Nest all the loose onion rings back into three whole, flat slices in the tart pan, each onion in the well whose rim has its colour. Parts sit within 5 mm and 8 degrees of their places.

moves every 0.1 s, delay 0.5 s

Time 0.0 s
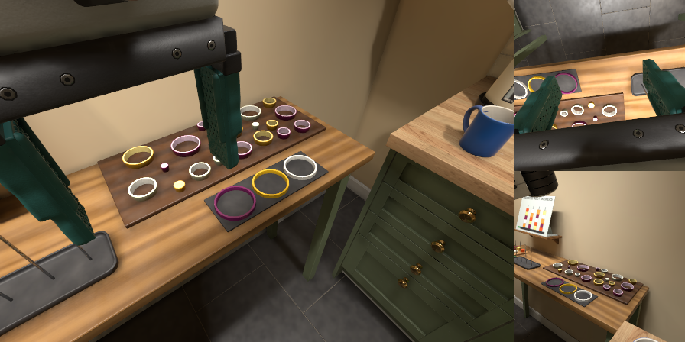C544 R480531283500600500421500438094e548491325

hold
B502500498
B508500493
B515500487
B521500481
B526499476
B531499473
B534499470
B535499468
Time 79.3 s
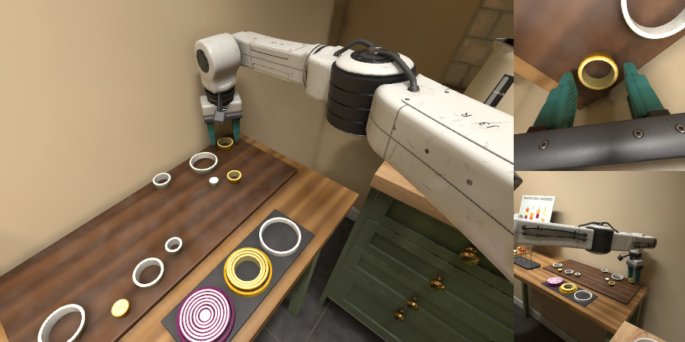C544 R476609393497599510404500473054e536542330

R500501500
hold
hold
hold
hold
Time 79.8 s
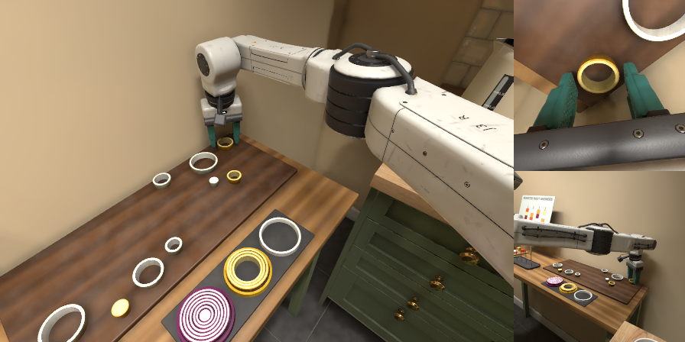C544 R476610393497599510404500473054e536542330

hold
R501489499
R501479496500501500500
R504477483500507500500
R507482468500513500500
R510488455500517500500
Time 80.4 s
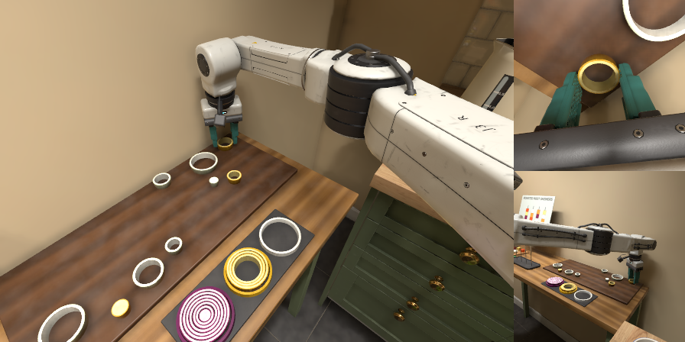C544 R476610393497599510404500473045e536542329

R511494447499518500500
R512499444499518500500
R512499444499518500500e530499499
R512500443499518500500e525500499
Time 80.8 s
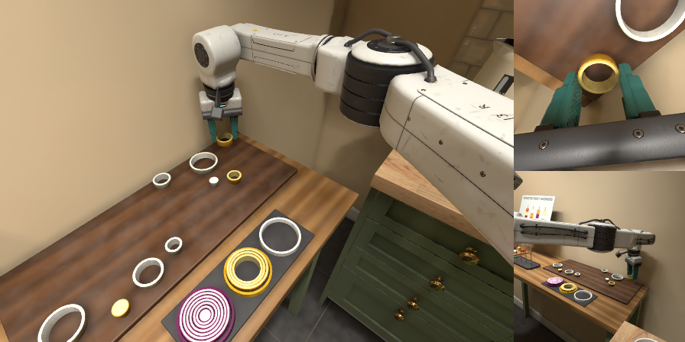C544 R478602386498599511402500482045e545537332

R512500443499519500500
R512500443499519500500
R512499443499518500500
R512500443499518499500e509503499
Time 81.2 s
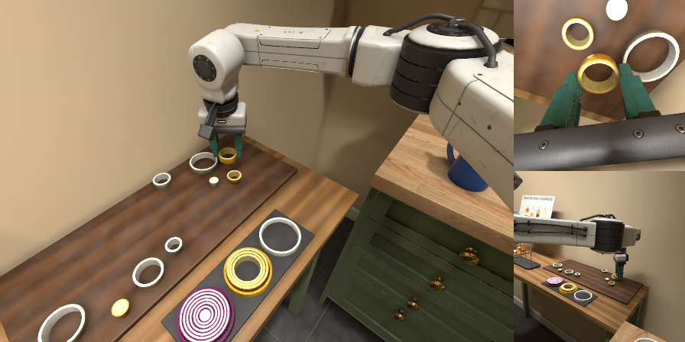C544 R483601364501599511400500508045e561534332

R511500444499519499500
R511501444499519500500
R511502444499518500500
R510504450499518500500
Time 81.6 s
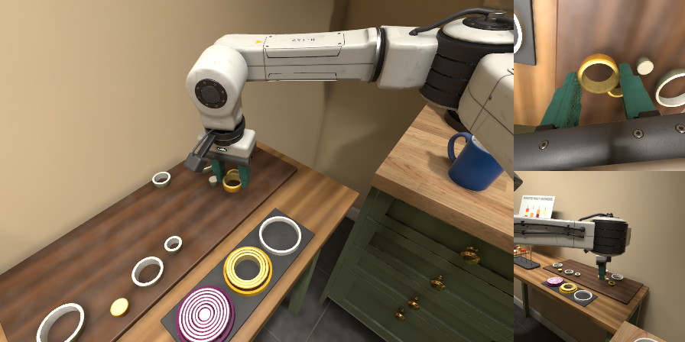C544 R488600340503599511406499535045e568532332

R508507458500518500500
R506510471500514500500
R503511483499509500500
R501508492
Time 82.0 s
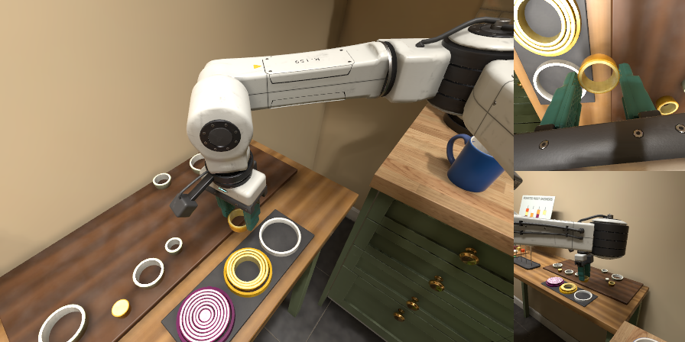C544 R494601316506599509419499558045e570534332

hold
hold
hold
R500504500
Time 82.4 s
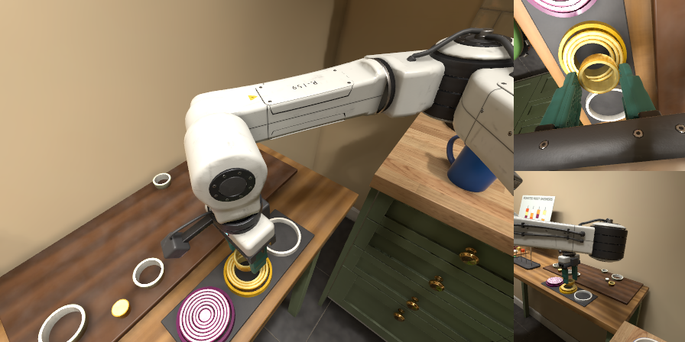C544 R497605303507599507433500574045e567538332

R500509500
R500511500
R500509500500501500510
R500505500500501500505
R500502500
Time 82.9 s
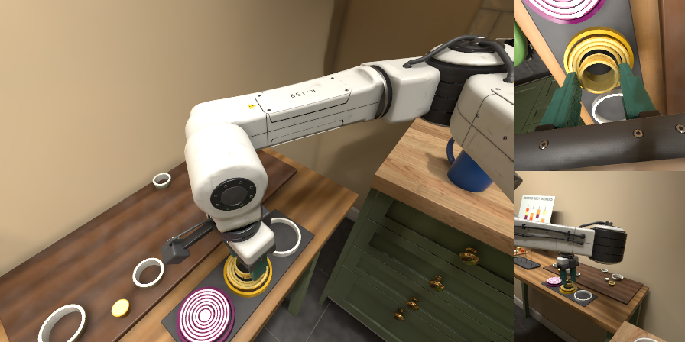C544 R497607302507599507433500574045e567539332

hold
hold
R500500500
hold
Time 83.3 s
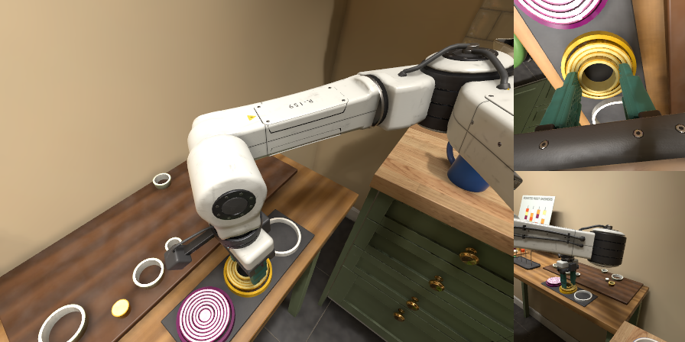C544 R497611302508599507434500575045e567541332

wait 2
R500490502
R499481506500500500494
R497480522e503489499
R494484538e506493499
R492491549
R490496553499500502500
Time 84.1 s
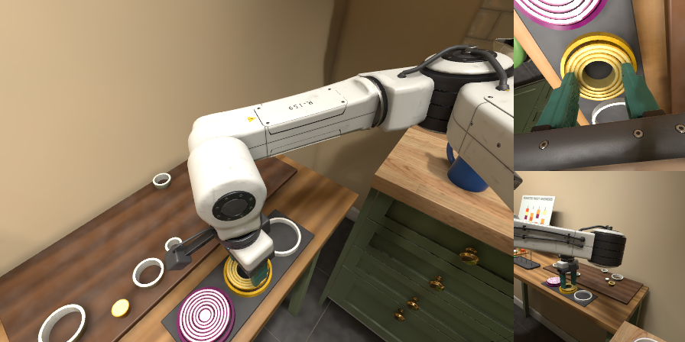C544 R496611302508599507434500575050e567540332

R490499556498500503500
R491500556498500503500
R490500555498500503500
R490501554499499503500
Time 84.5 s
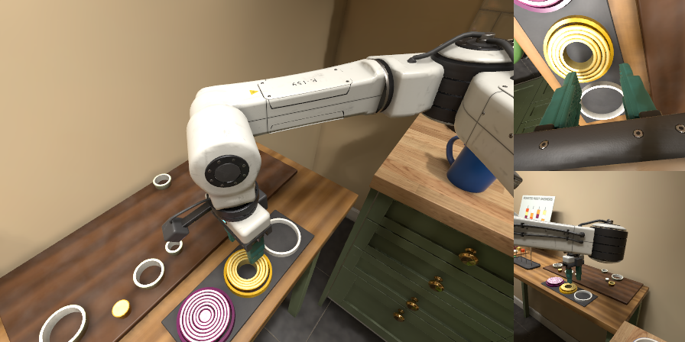C544 R494604314508599506434500575044e569537332

R491503548499499503500
R493505539499500502500
R495507527499500502500
R496507516
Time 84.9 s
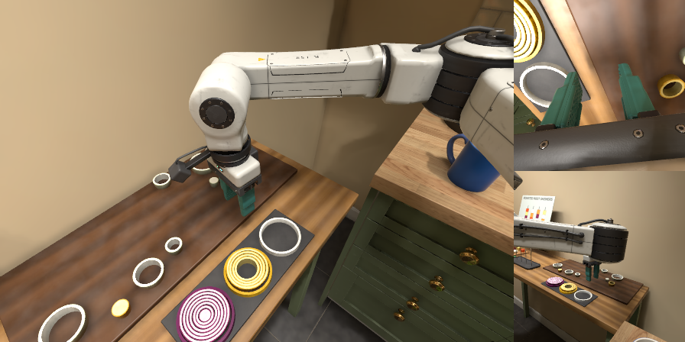C544 R490602338504600503434501575044e569537332

R498505508
hold
hold
hold
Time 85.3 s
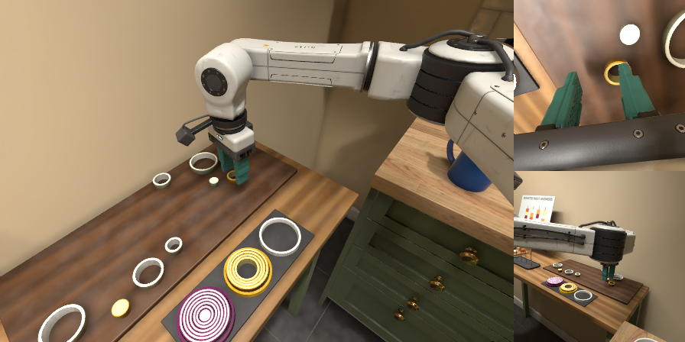C544 R486604357501600500434501575044e564539332

R500505499
R500510499
R500512500
R500509500
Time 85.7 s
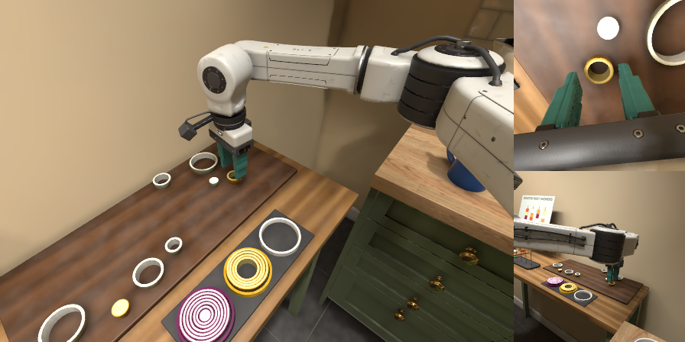C544 R486606360500600500433500574044e563540332

hold
hold
R500500500500500500488
hold
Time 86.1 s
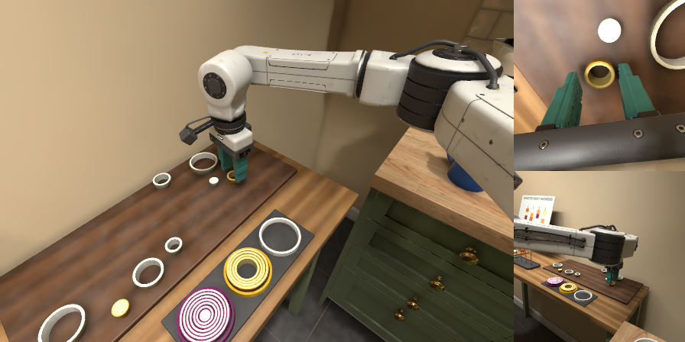C544 R486609360500600500433500575044e563542332

hold
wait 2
R500500500
hold
hold
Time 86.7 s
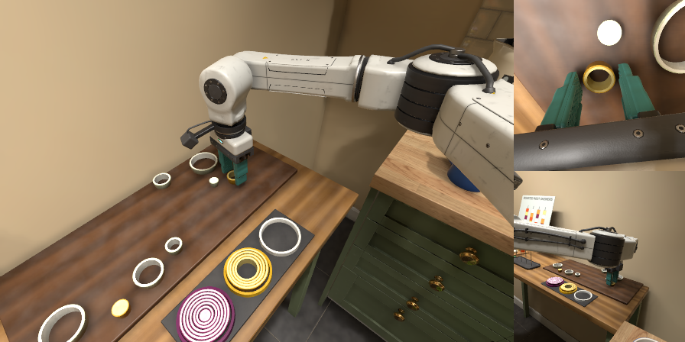C544 R486611360500600500433500575044e562542332

R500491499
R500482497
R503478485
R505481471
R507488460e518497498
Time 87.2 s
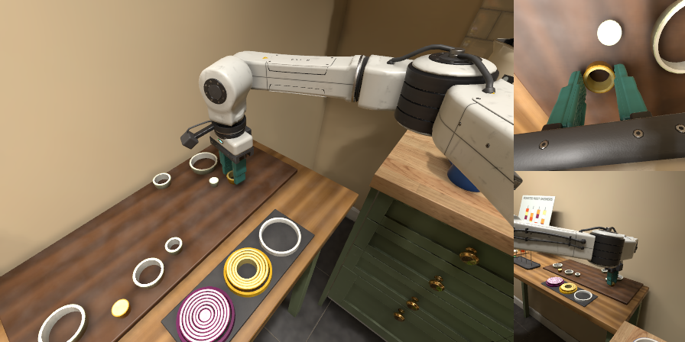C544 R486611360500600500433500575035e562542332

R508494454
R508498452
R508499451
R508500451
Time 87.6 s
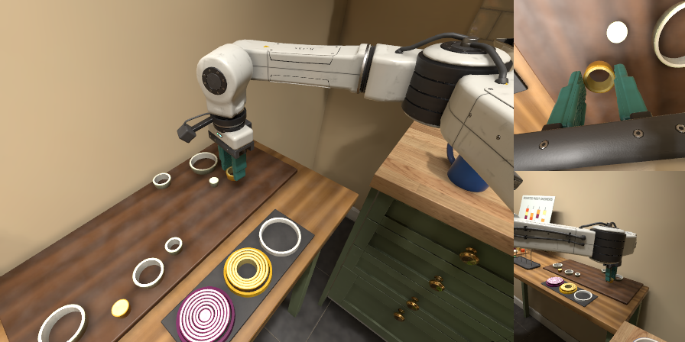C544 R487603353500600501433500574035e566538332

R508500451
R508501451
R508503452
R507505458e499508500
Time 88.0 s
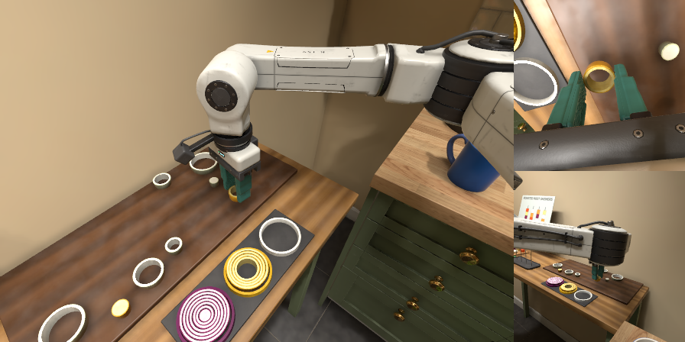C544 R490601333500600501433499574035e572538331

R505507466
R504509478
R502509487
R501506495
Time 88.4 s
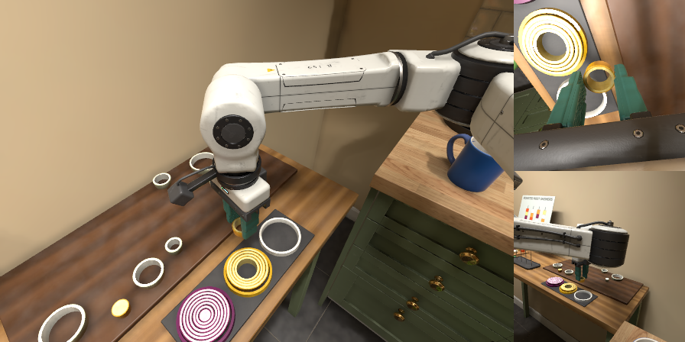C544 R494602313500600501433500575035e574538331

hold
hold
hold
R500504500
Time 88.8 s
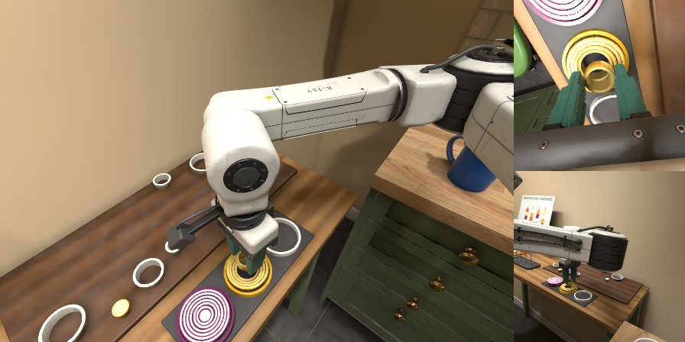C544 R496606302500600500433500575035e573542331

R500509499
R500511499
R500510500500500501510
R500506500500500501505
R500503500
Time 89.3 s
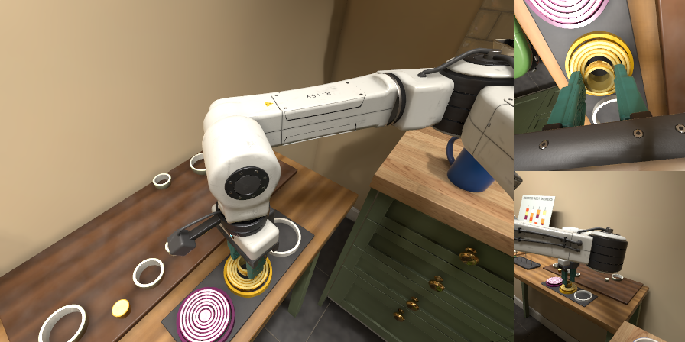C544 R496607302500600500433500575035e573543331

hold
hold
hold
hold
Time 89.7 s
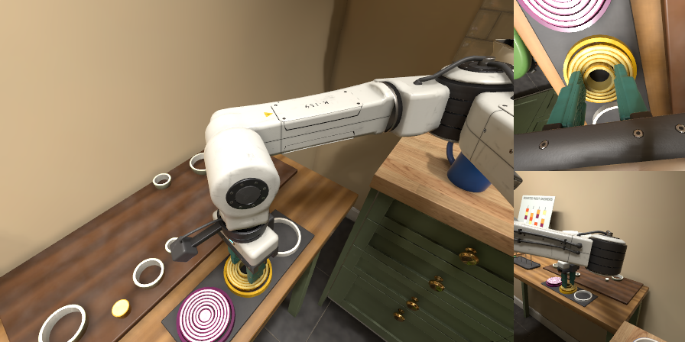C544 R496611302500600500433500575035e573545330

R499491500
R495482500500500500495
R481479498
R466484495
R455491492
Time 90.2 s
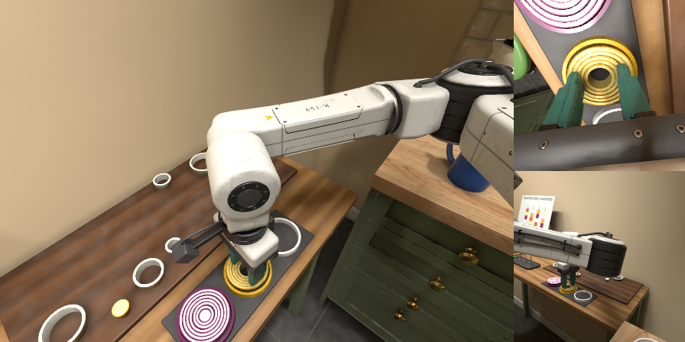C544 R496611302500600500433500575040e573545330

R451496491
R450499488
R451499484e446505494
R452500480
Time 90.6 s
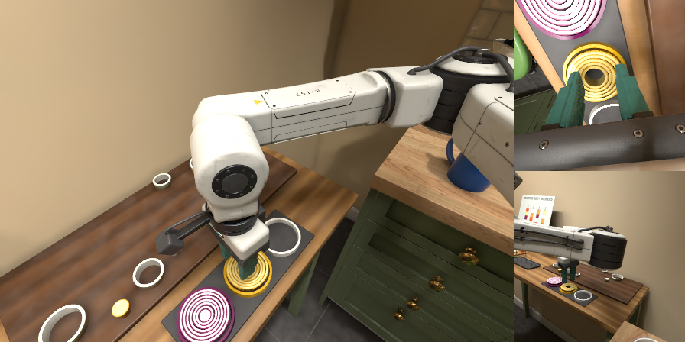C544 R488604301500600500433500574035e564541332

R454500478
R460502479
R467503482
R478506487
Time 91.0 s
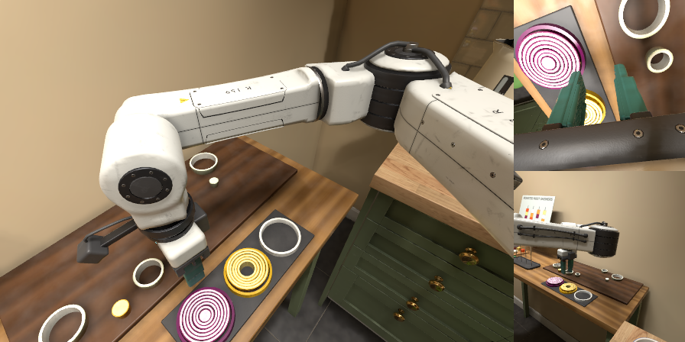C544 R467603295500600500433500575035e541541331

R487507492
R495505497
hold
hold
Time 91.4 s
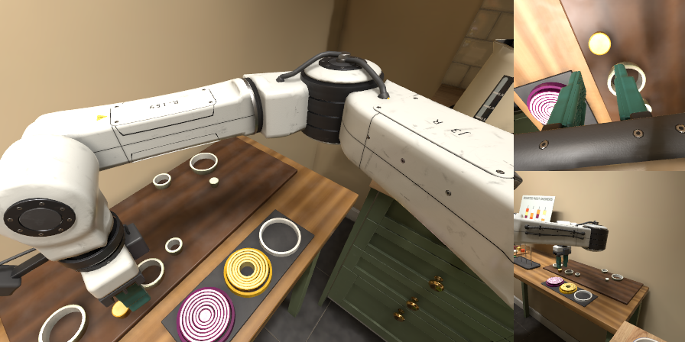C544 R450604286500600500433500575035e523542325

R500499500
hold
hold
R500499500
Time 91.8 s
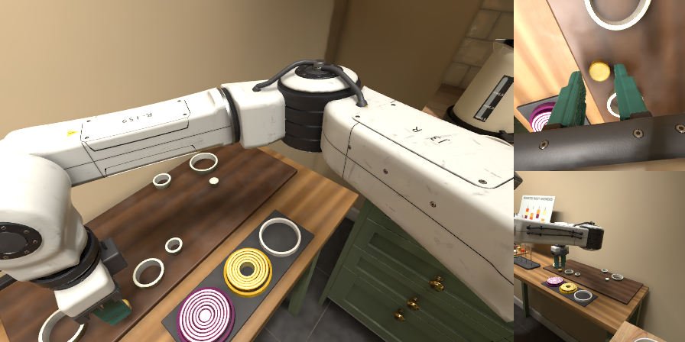C544 R447606284500600500433500575035e519543324

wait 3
R500505500
R500511500
R500512500
R500509500
hold
hold
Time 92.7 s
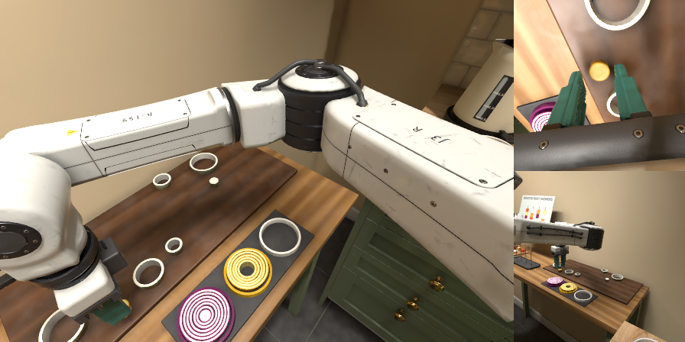C544 R447606284500600500433500575035e519544324

hold
R500500500500500500487
hold
hold
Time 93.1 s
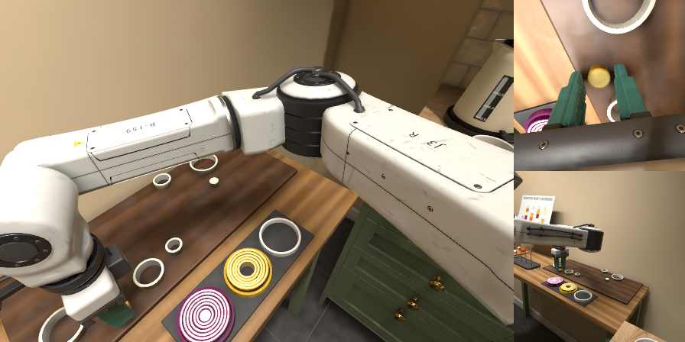C544 R447611284500600500433500574035e519546323

R501500500
hold
R500500500
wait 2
R500500500500500500497
hold
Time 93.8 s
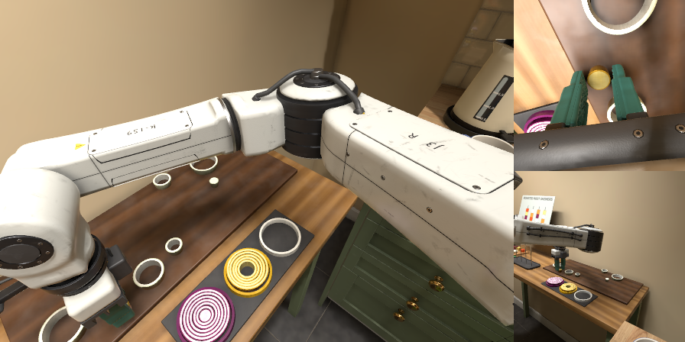C544 R447611284500600500433500574025e519546323

R500501500
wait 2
R501491500
R503482501
R516478505
R532482511
R544488515
R548494516e549499513
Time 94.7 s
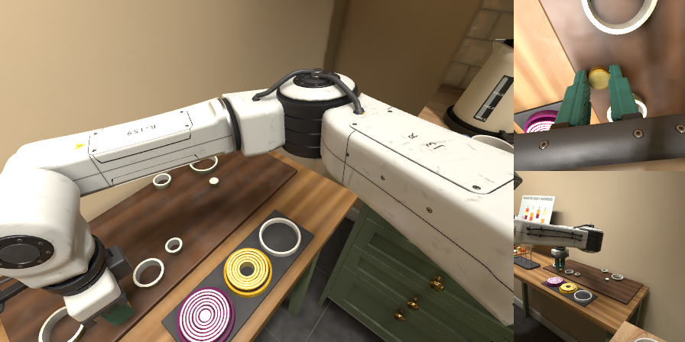C544 R447611284500600500433500574024e519545324

R550498516e552503510
R550500517
R550501517
R549503516
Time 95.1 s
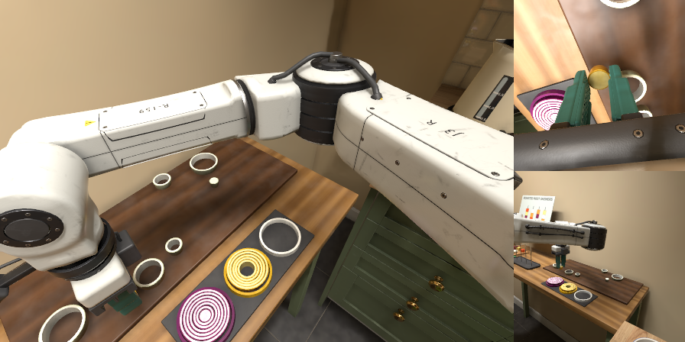C544 R456603288499600500433500575024e531541328

R543505514
R535507512
R524509508
R513509504
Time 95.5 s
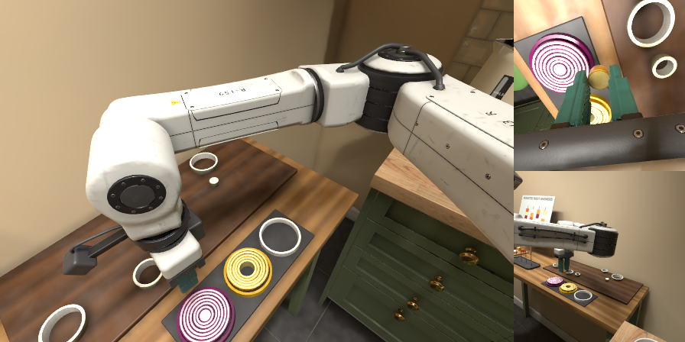C544 R477602295499600500433499574024e554541332

R505506501
hold
hold
hold
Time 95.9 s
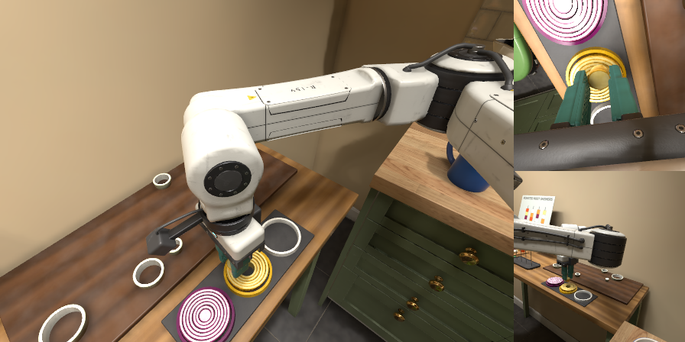C544 R494604301499600500433500574024e572542331

R500505500
R500510500
R499511500
R500509500500500500507
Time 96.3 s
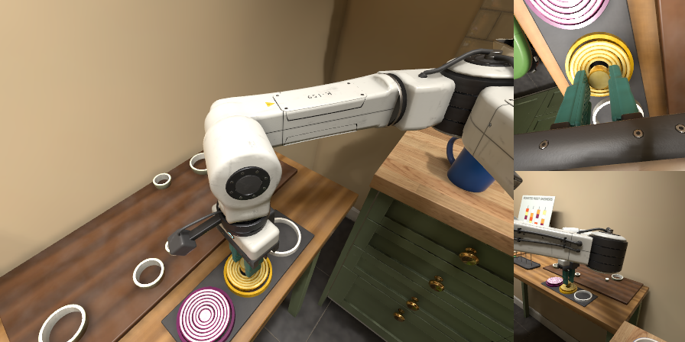C544 R496606302500600500433500574024e573542331

R500506500
R500503500
hold
hold
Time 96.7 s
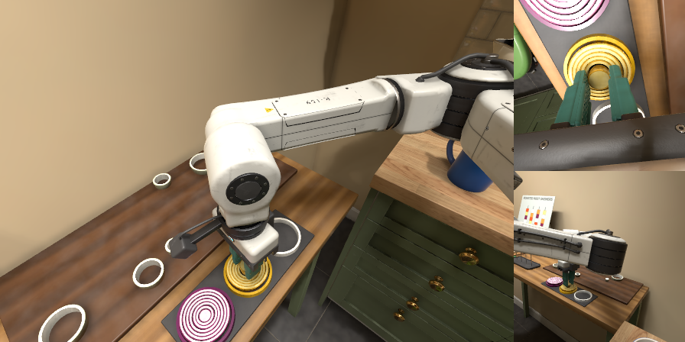C544 R496610302500600500433500574024e573544330

hold
hold
hold
hold
R500491501
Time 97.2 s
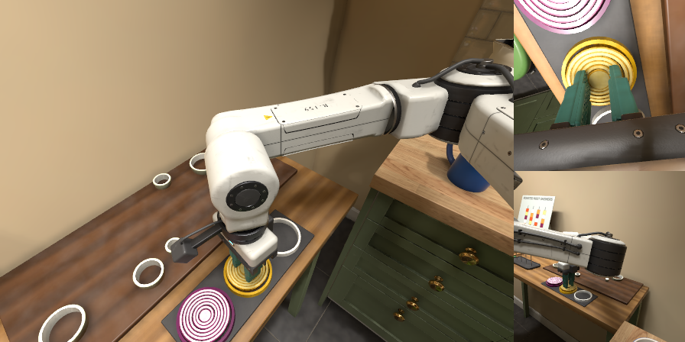C544 R496611302500600500433500575024e573545330

R498482505500500500540
R492480519500501500540
R486485533500500500540
R482490542500500500540e492495502
R480495546500500500540e488499502
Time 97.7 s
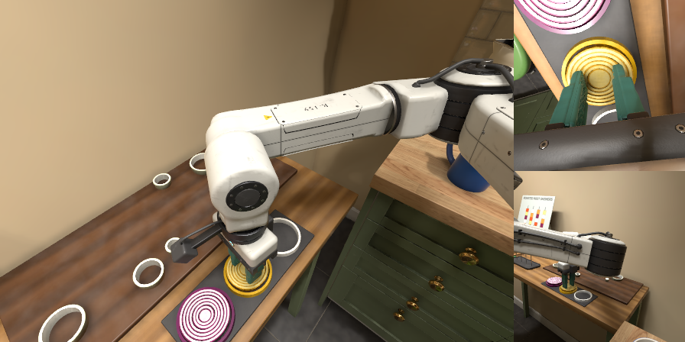C544 R496611302500600500433500574031e573544330

R479499548500500500534e483501502
R480500549
R480500549
R480500549
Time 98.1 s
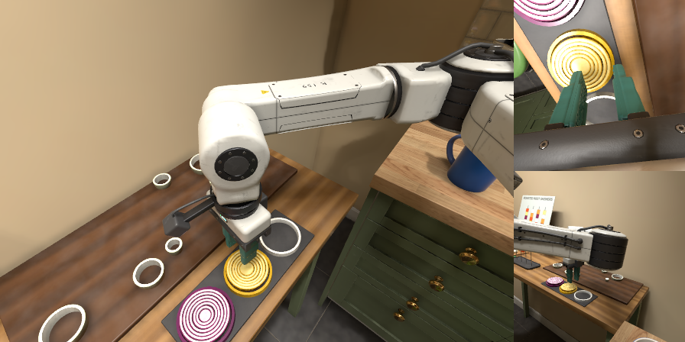C544 R491604312500600500433500575041e571540331

R479500549
R479500548
R479500548
R480501548
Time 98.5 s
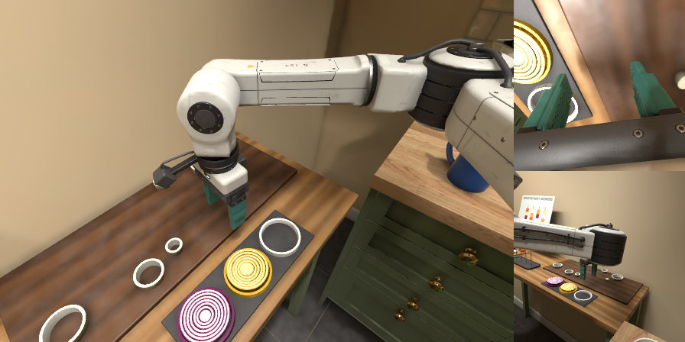C544 R482604332500600499434501575077e563540332

R482503543
R485504535
R490506524
R494506515
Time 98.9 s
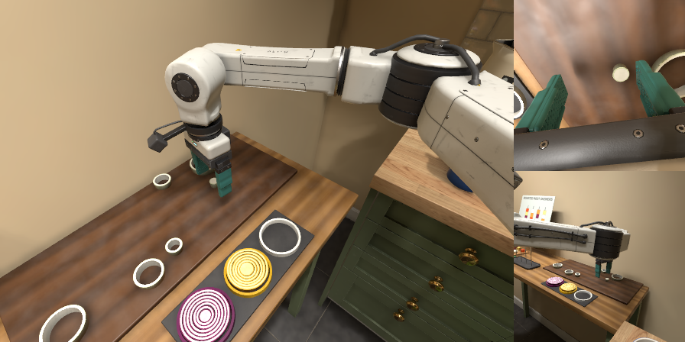C544 R473604353500600499434501575080e551540332

R497504507
R498501502
hold
hold
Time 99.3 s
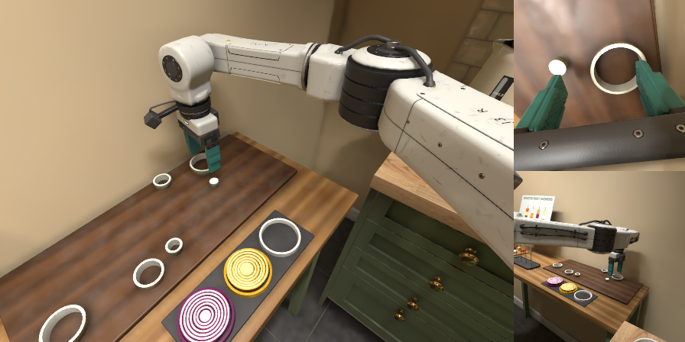C544 R466605370500600499434501575080e537540330

R500506500
R500511500
R500513500
R500510500
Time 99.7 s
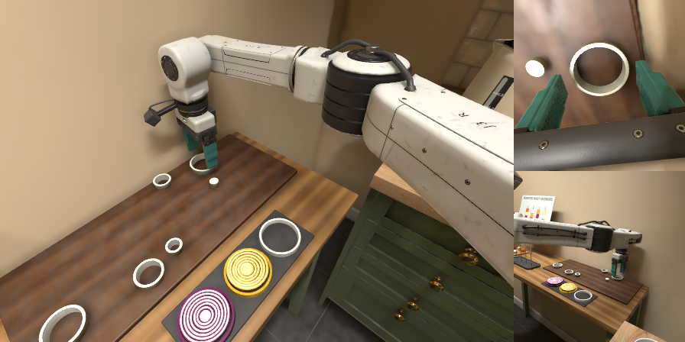C544 R465606372500600500434500575080e535541329

hold
hold
R500500500500500500488
hold
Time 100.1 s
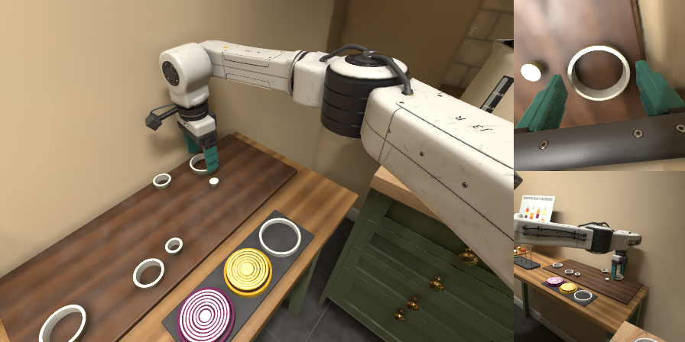C544 R465610372500600500434500575080e534543329

hold
hold
hold
hold
